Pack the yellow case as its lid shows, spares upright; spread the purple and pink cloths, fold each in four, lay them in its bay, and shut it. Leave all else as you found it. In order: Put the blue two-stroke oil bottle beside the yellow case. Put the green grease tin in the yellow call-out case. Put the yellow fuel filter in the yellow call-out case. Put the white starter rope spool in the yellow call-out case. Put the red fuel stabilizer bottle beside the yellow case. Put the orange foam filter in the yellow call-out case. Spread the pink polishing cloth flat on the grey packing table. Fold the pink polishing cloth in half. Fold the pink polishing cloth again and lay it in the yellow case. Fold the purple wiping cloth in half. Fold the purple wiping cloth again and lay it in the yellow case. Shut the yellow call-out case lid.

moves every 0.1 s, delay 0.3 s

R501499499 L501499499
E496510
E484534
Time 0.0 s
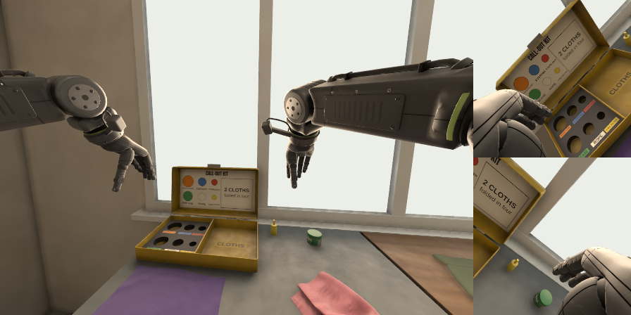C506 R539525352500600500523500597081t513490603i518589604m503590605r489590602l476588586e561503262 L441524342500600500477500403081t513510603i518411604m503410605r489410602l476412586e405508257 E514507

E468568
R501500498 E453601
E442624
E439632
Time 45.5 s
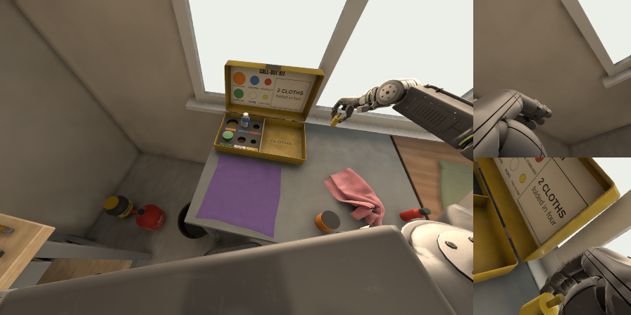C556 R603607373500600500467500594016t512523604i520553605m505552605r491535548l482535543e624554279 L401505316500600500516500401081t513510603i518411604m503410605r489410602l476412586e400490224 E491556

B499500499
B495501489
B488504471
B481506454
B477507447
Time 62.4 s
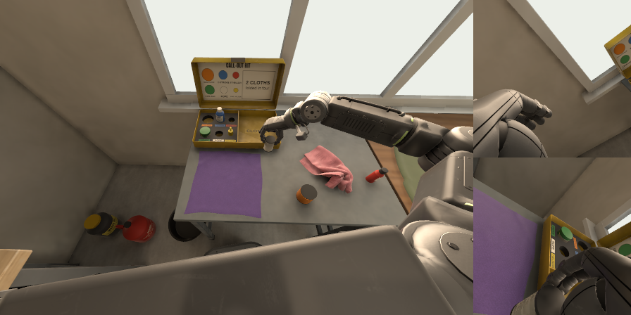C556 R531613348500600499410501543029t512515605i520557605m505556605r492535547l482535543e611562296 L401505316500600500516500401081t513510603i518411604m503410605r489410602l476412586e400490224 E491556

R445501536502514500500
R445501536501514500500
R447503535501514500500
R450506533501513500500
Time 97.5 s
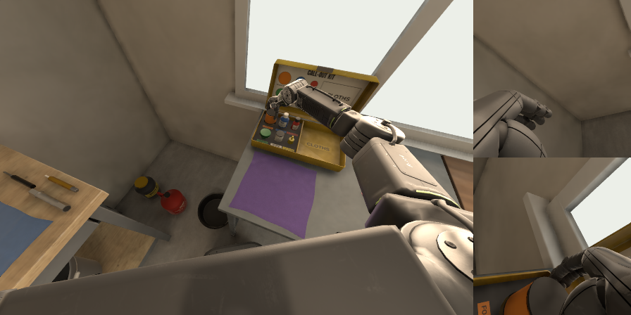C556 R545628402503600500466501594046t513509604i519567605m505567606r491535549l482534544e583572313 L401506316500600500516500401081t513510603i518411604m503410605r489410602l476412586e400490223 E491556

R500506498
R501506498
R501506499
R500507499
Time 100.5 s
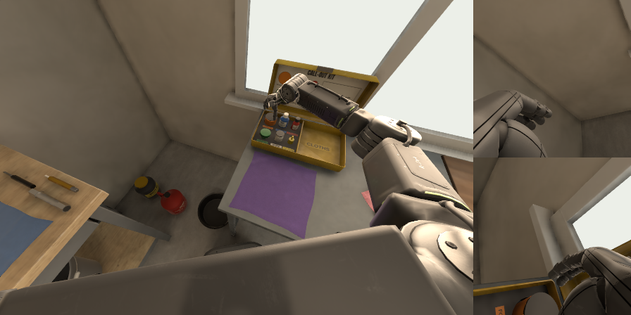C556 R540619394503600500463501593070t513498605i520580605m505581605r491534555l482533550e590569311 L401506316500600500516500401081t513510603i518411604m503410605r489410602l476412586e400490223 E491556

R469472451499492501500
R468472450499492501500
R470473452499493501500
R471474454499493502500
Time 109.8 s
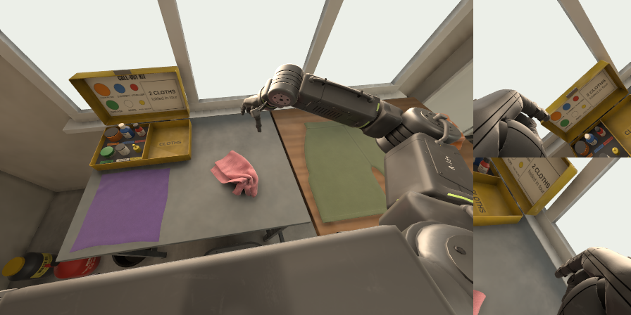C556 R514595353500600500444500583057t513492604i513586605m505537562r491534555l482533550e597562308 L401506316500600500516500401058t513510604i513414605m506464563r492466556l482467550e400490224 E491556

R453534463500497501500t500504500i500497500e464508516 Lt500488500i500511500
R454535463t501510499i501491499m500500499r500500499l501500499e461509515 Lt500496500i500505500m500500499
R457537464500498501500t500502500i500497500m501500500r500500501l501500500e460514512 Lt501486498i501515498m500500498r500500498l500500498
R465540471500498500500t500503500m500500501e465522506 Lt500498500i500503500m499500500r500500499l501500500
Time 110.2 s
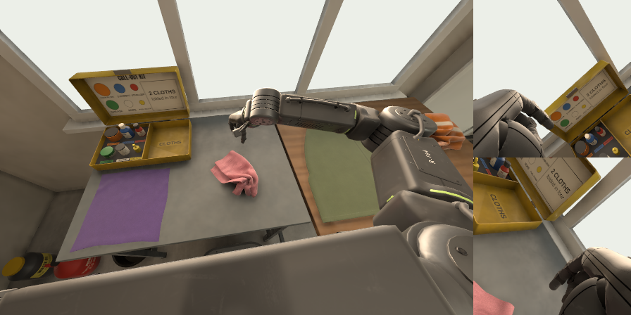C556 R501605344501600500442500581030t513509605i513567605m505537562r491534555l482533550e590564313 L401505316500600500516500401036t513494605i513428605m506464563r492466556l482467550e400490224 E491556

R474542478500498500500t500505500i500495500m500500501r501500500 Lt500498500m500500501r500500501
R485539487t500513497i501487497m500500498r500500497l500500498 Lm500500501r500500501l500500501
R494532493t499500500i500502500m500500499r500500499l499500500
R499519498m500500501r500500501l500500501
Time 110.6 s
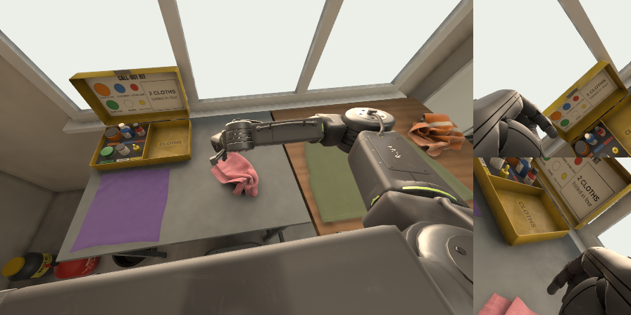C556 R486618332500600500440500580022t513515604i513562605m505537562r491534556l482533550e576569317 L401506316500600500516500401017t513482604i513441604m505464562r492466555l482467549e400490224 E491556

R501509499t500493501m500500501l500500501
Rr500500501
hold
hold
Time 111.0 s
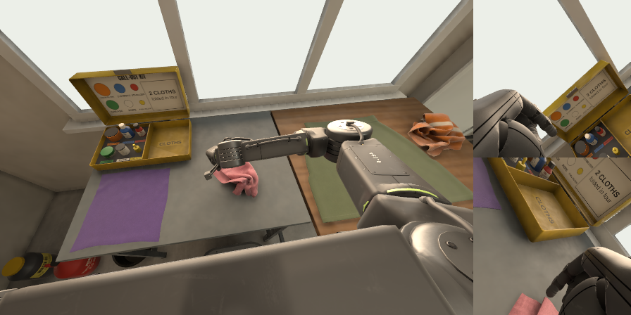C556 R482629328500600500439500579017t512519604i513560605m505536562r492534555l482533550e572576315 L401506316500600500516500401021t513484604i513437605m505464563r492466556l482467550e400490224 E491556

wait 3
L503498498
R501499500
hold
L502499498
hold
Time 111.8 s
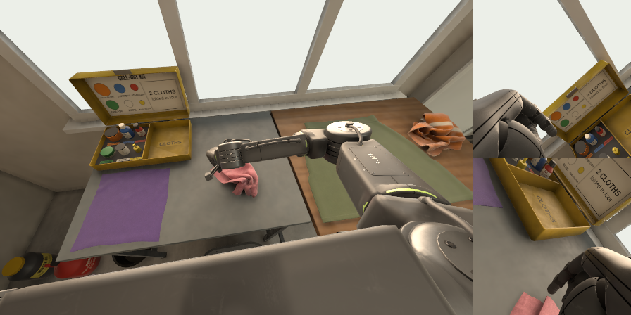C556 R482630329500600500439500579021t513516604i513563605m505536562r492534556l482533550e572577315 L401506316500600500516500401021t513484604i513437605m505464563r492466556l482467550e400490224 E491556

hold
R501508500500499500500
R501517501
R501524502500498501500
R501525502
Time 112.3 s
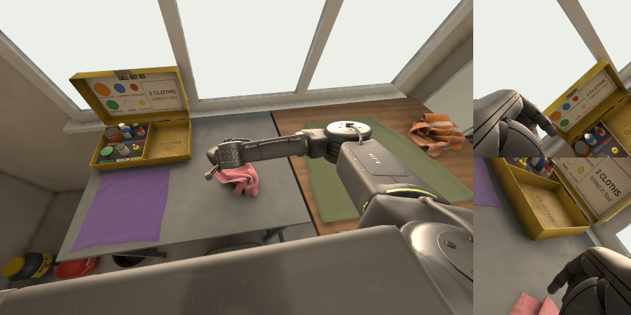C556 R482630329500600500439500579021t513516604i513563605m505536562r492534556l482533550e572577315 L401505316500600500516500401021t513484604i513437605m505464563r492466556l482467550e400490223 E491556

R501523500e498509496
R501519499
R501512499
hold
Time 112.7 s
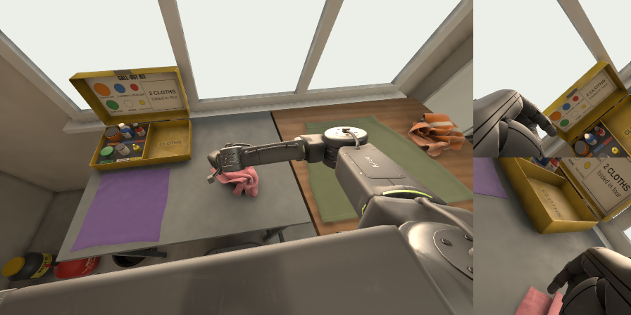C556 R482638330500600500438500578021t513516604i513563605m505536562r492534556l482533550e572580314 L401505316500600500516500401021t513484604i513437605m505464563r492466556l482467550e400490223 E491556

hold
hold
R501500499
R501501499
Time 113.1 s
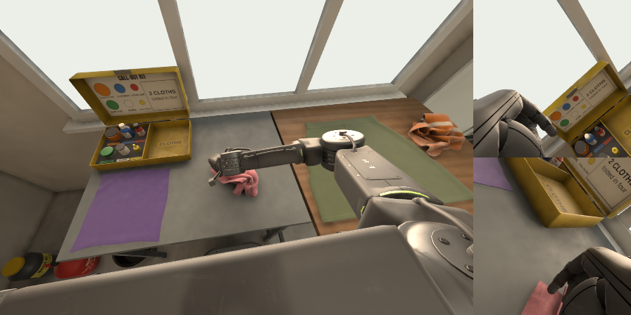C556 R482642330499600500437500578021t513516604i513563605m505536562r492534556l482533550e572582313 L401505316500600500516500401021t513484604i513437605m505464563r492466556l482467550e400490223 E491556

R501502499
R501503499
R501503499
R501503499
R501503499
R501504499
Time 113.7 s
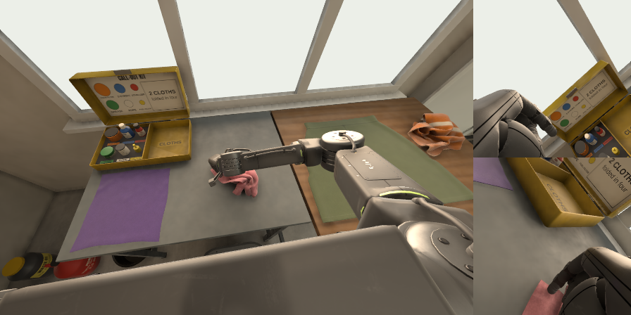C556 R482643330500600500437500578021t513516604i513563605m505536562r492534556l482533550e572582313 L401505316500600500516500401021t513484604i513437605m505464563r492466556l482467550e400490223 E491556

R501504499
hold
hold
Rt500501500i500499500
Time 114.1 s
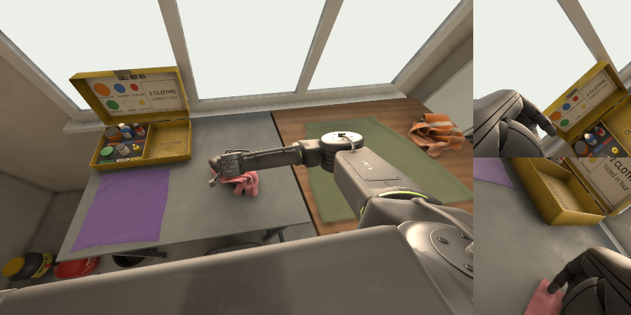C556 R482644330499600500437500578021t513516604i513563605m505536562r492534556l482533550e571583312 L401505316500600500516500401021t513484604i513437605m505464563r492466556l482467550e400490223 E491556

Rt500505500i500495500m500500499r500500499l500500499
Rt501507499i501493499m500500497r500500497l501500498
Rt501508499i501493499
Rm500500497r500500497l501500498
Rt500502500i500499500m500500497l500500498
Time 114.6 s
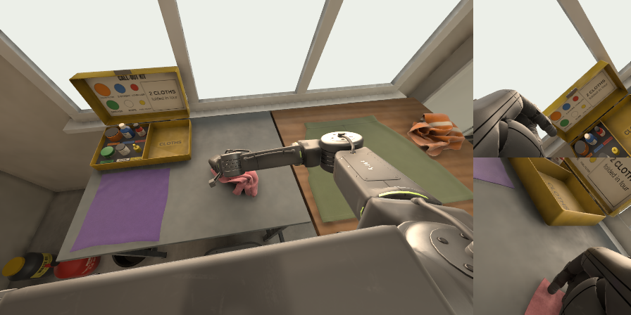C556 R482644330499600500437500578021t512516604i513562605m505536562r492534555l482533550e571583313 L401505316500600500516500401021t513484604i513437605m505464563r492466556l482467550e400490224 E491556

Rt500499501i500501501r500501498
Rm500501500r500501499l500501499
R501500500t500503500i500497500m500500501
R501502500t500505499i500496499m500500499r500501499l500501499
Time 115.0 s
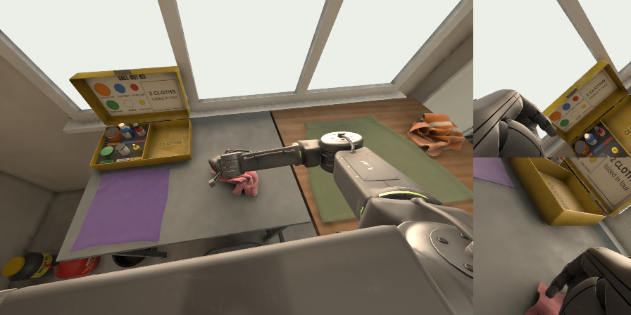C556 R482644330499600500437500578011t513523603i514556604m505537558r492534552l483533547e571583313 L401505316500600500516500401021t513484604i513437605m505464563r492466556l482467550e400490224 E491556

Ri500495499m500500498r499501498l500501499
R501502499t500504499i500496499l500500498
Rt500503500m500501498
Rr500500499l500500499
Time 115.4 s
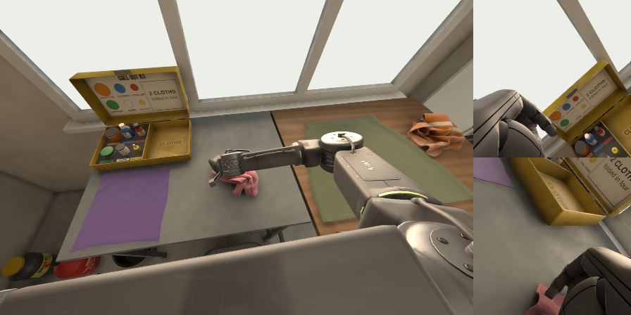C556 R482644330499600500437500578007t513525603i514553604m505537557r492535550l482534546e571583312 L401505316500600500516500401021t513484604i513437605m505464563r492466556l482467550e400490224 E491556

Ri500498500
Rt500502500
Ri500498500
Rt500503500i500498500
Ri500498500
Ri500498500
Rt500502500i500498500
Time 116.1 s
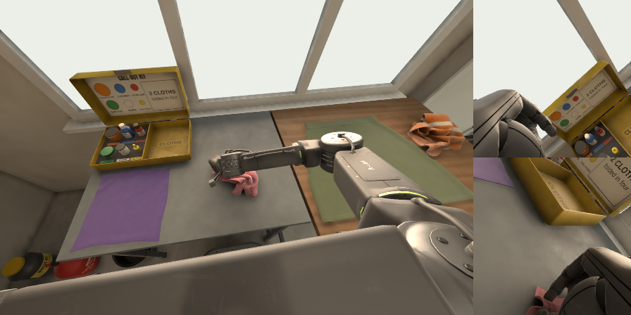C556 R482644330500600500437500578002t513529603i514549604m505538554r491535549l482534544e571583312 L401505316500600500516500401021t513484604i513437605m505464563r492466556l482467550e400490224 E491556

Rt500502500i500498500
Rt500502500i500498500
Rt500502500i500498500
Rt501503499i501497499
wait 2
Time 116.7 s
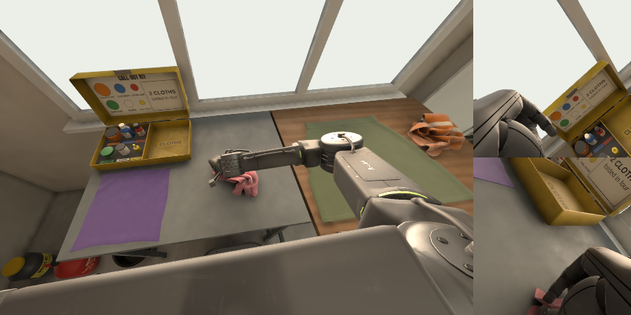C556 R482644330499600500437500578000t513532603i514546604m506538554r491535549l482534544e571583312 L401505316500600500516500401021t513484604i513437605m505464563r492466556l482467550e400490224 E491556

hold
R496492500
R491483502500500499500
R483475507
R477473514
R471476523
R468479531500501500500e466485511
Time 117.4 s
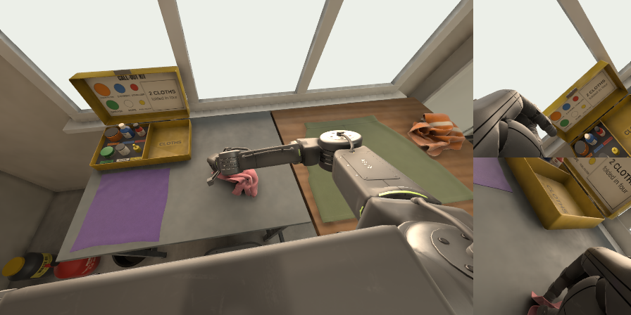C556 R480641330500600500437500578000t513532603i514546604m505538554r491535549l482534544e570582313 L401505316500600500516500401021t513484604i513437605m505464563r492466556l482467550e400490223 E491556

R470482539500504500500e465485509
R475485545500507501500e467486507
R482487549501509501500
R488490548501510501500
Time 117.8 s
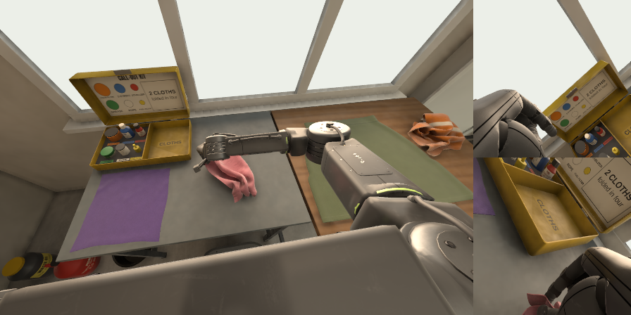C556 R470633339501600500438501578000t513532603i514546604m505538554r491535549l482534544e561578316 L401505316500600500516500401021t513484604i513437605m505464563r492466556l482467550e400490223 E491556

R493492541501510500500
R496495532501508500500
R499497519501505500500
hold
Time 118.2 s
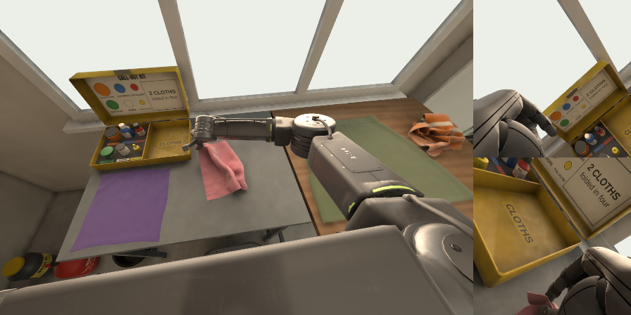C556 R464629355500600499446501584000t513532603i514546604m505538554r491535549l482534544e551574318 L401505316500600500516500401021t513484604i513437605m505464563r492466556l482467550e401490223 E491556

hold
hold
hold
hold
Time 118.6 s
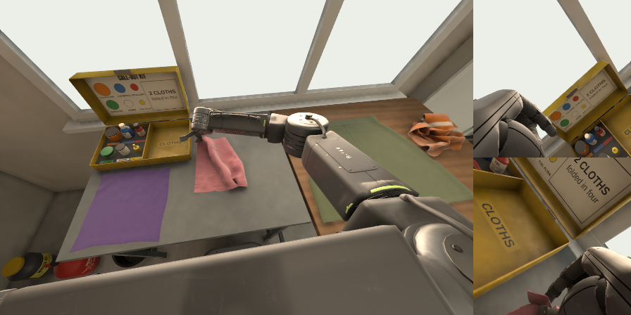C556 R463628362501600500451501587000t513532603i514546604m505538554r491535549l482534544e546573318 L401505316500600500516500401021t513484604i513437605m505464563r492466556l482467550e401490223 E491556

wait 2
L497500496501499501500
L490501493502498503500
L481503488504497505500
L472505483506496507500
L466509478508496508500e488518472
L462512476509496510500
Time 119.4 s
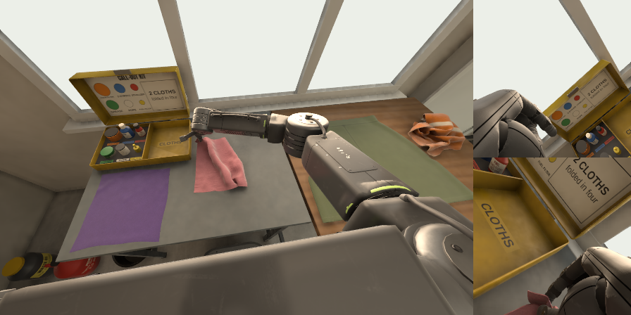C556 R463629361500600500451500587000t513532603i514546604m505538554r491535549l482534544e546573318 L400506315499600501517501401021t513484604i513437605m505464563r492466556l482467550e400490222 E491556

L462517476510497511500
L465521478511498513500
L472526483513501514500
L482529491514505515500e478550476
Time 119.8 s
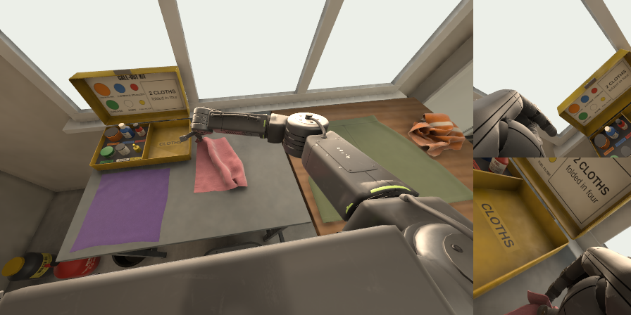C556 R463628361501600500451500587000t513532603i514546604m505538554r491535549l482534544e546573318 L388508309490599509521511403021t513484604i513437605m505464563r492466556l482467550e396496213 E491556

L494537502514509515500e475557486
L506557517509511513500e472561503
L519584532502512507500e471560521
L536607542494514501500e472558538
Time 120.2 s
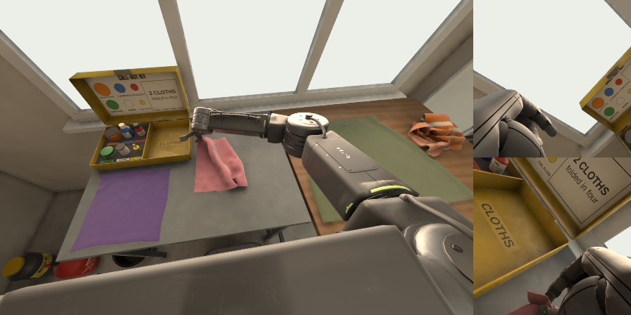C556 R463628362501600500451500587000t513532603i514546604m505538554r491535549l482534544e546573318 L377517303475594524518528406021t513484604i513437605m505464563r492466556l482467550e389511202 E491556

L556621545488517496500e475555552
L578628541484521493500e481553562
R501499499 L598626530483525492500e487552568
L611619515483527491500e495550569
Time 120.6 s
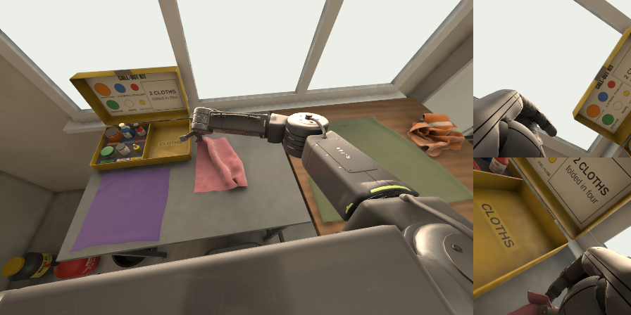C556 R463629362501600500451500587000t513532603i514546604m505538554r491535549l482534544e546573318 L380542313470590533502535406021t513484604i513437605m505464563r492466556l482467550e380532206 E491556

L616605498484528492500e503544567
L615590482485528494500e509538564
L607575470487528496500e514531560
L595562462489526497500e516527552
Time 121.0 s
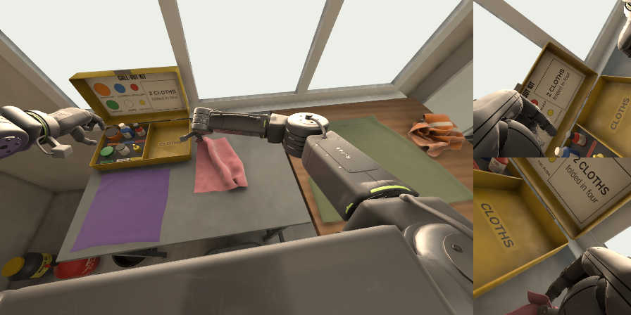C556 R463629361501600500451500587000t513532603i514546604m505538554r491535549l482534544e546573318 L410586325486597521478518404021t513484604i513437605m505464563r492466556l482467550e375550227 E491556

L580550458491524497500e517521544
L564539459492521498500e517516537
L549529463493517498500e515512529
L535520470495512499500e512508522
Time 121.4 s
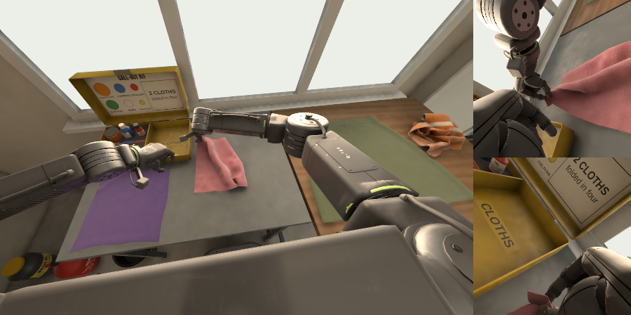C556 R462629361500600500451500587000t513532603i514546604m505538554r491535549l482534544e546573318 L448614317496600509448506415021t513484604i513437605m505464563r492466556l482467550e378561248 E491556

L522512479497508499500
L512506489
hold
hold
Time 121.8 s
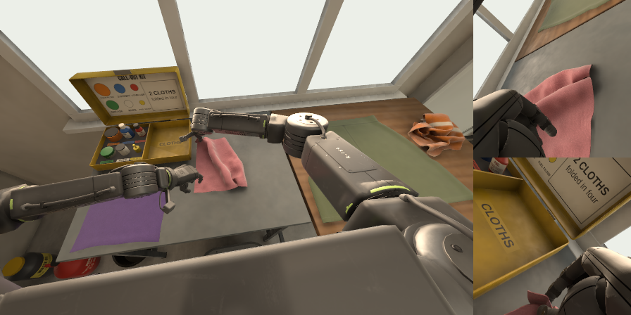C556 R462629361501600500451500587000t513532603i514546604m505538554r491535549l482534544e545573318 L467626305500600502431501428021t513484604i513437605m505464563r492466556l482467550e383566259 E491556

hold
hold
hold
hold
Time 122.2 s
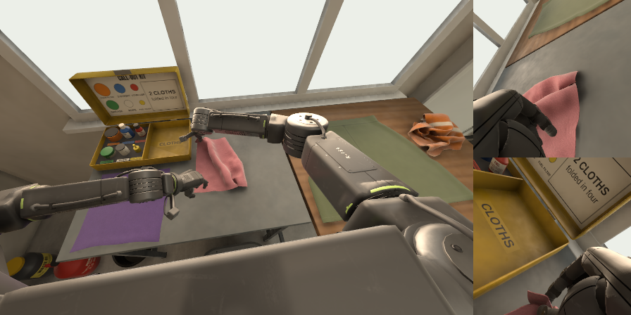C556 R462629361501600500451500587000t513532603i514546604m505538554r491535549l482534544e545573318 L470627302500600500428500430021t513484604i513437605m505464563r492466556l482467550e384567261 E491556

L500500499
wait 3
L499505509
L498512520
L497521530
L496527533
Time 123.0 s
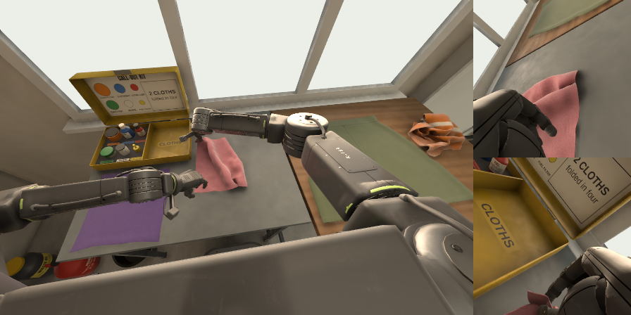C556 R462629361501600500451500587000t513532603i514546604m505538554r491535549l482534544e545573318 L470627302500600500428500430021t513484604i513437605m505464563r492466556l482467550e384567261 E491556

L497530525500500501500
L498530514
L500524505
L501518501500500500500
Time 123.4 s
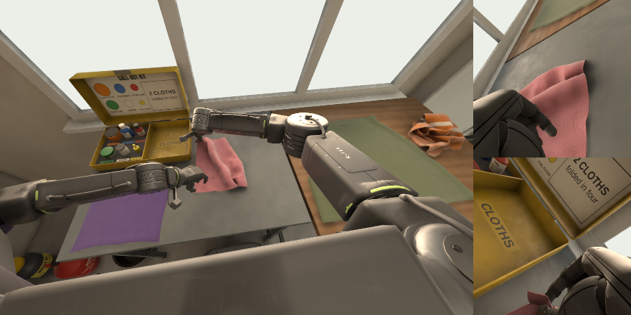C556 R462629361501600500451500587000t513532603i514546604m505538554r491535549l482534544e545573318 L469634311500600500428500430021t513484604i513437605m505464563r492466556l482467550e386569264 E491556

L501511499
L501507499
L500504499
hold
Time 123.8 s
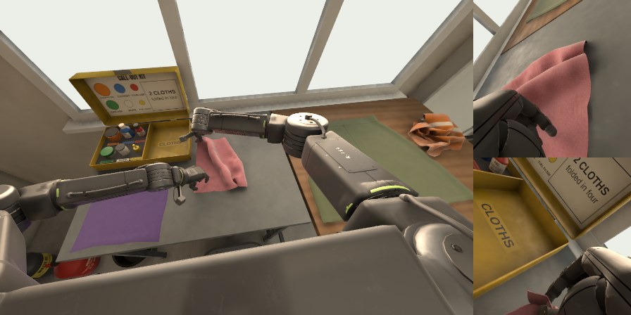C556 R462629361501600500451500587000t513532603i514546604m505538554r491535549l482534544e545573318 L468643314500600500428499430021t513484604i513437605m505464563r492466556l482467550e389573266 E491556

Lt499500500
hold
hold
Lt500496500i500504500
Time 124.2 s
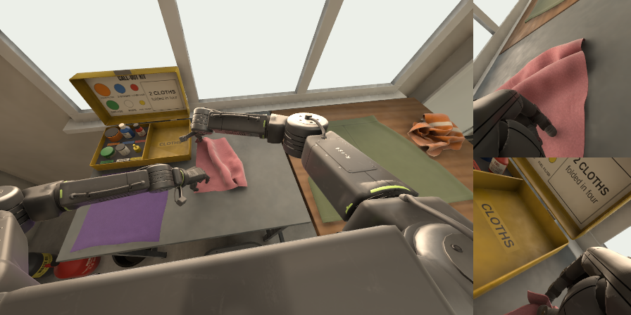C556 R462629362500600500451500587000t513532603i514546604m505538554r491535549l482534544e545573318 L468644315500600500428500431021t513484604i513437605m505464563r492466556l482467550e389574266 E491556

hold
L500502499i500504500
Lt500496500i500504500
Lt500496500i500504500
Li500504500
Lt500496500i500505500
Li500505500
Lt500496500i500505500
Lt500496500i501505500
Lt500496500i501505500
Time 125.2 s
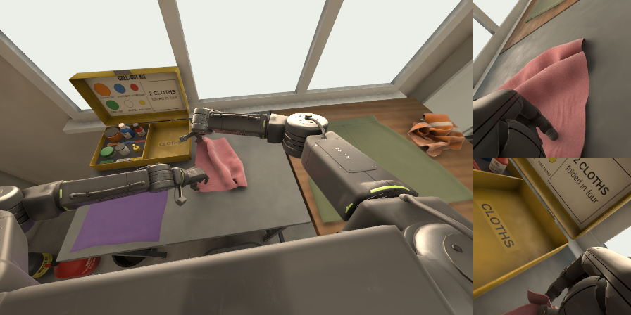C556 R462629361500600500451500587000t513532603i514546604m505538554r491535549l482534544e545573318 L468644315500600500428500431013t513479604i513443605m505464563r492466556l482467550e389574266 E491556

Lt500496500i501505500
Lt500496500i500505500
Lt500496500i500505500
Lt500496500i501506500
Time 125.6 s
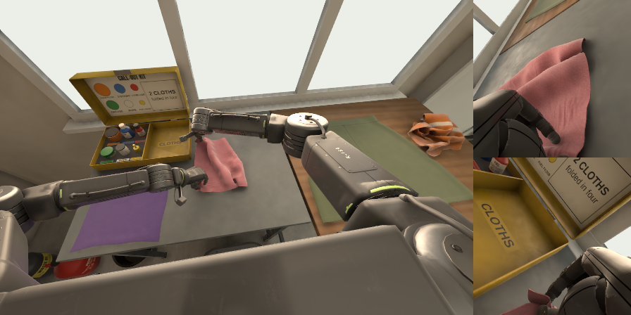C556 R462629361500600500451500587000t513532603i514546604m505538554r491535549l482534544e545573318 L468644315500600500428500431006t513475604i513448606m505464563r492466556l482467550e389574266 E491556

L500503499t500496500i501506499
Lt500495500i501507498
Lt500495500i501506498
Lt500499500
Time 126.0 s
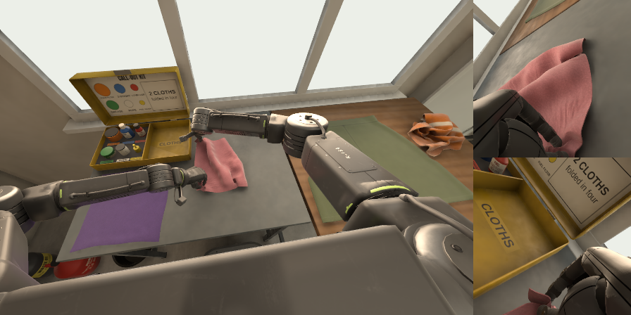C556 R462629361500600500451500587000t513532603i514546604m505538554r491535549l482534544e545573318 L468644315500600500428500431000t513470604i513453606m505464563r492466556l482467550e389574266 E491556

Lt500495498
Lt501490497i502510497m500500498r500500498l500500498
Lt501490497m500500497l501500498
Li501509497r500500497l501500498
Li501510497m500500497l501500498
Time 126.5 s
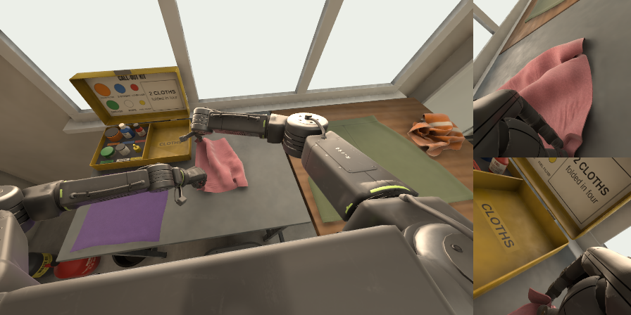C556 R462629362500600500451500587000t513532603i514546604m505538554r491535549l482534544e545573318 L468644315500600500428500431000t513469605i514455606m505464563r492466556l482467550e389574266 E491556

Lr500500498l500500498
Lm500500497r500500498l500500498
Lr500500498l500500498
Lm500500497r500500498
R502498499500501500500 L501501499r500499498l500499499
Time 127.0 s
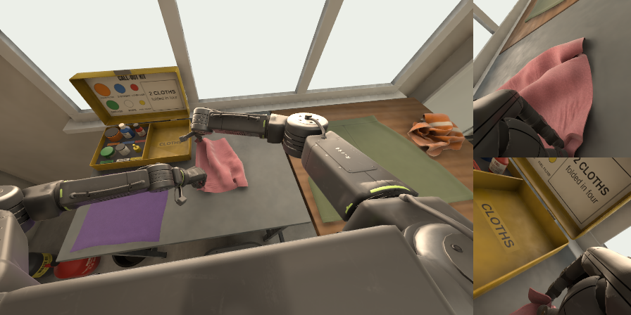C556 R462629362500600500451500587000t513532603i514546604m505538554r491535549l482534544e545573318 L468644315500600500428500431000t513468605i515456606m505464558r492466552l482467547e389574266 E491556

R504493499500502500500 L506490498m500499498l500499499e500494505
R508485498500503501500 L512475498
R513477496500504501500 L519457498r499499499l500499499
R519471495500506501500 L526445497
R526468495500506500500e523483506 L534442497
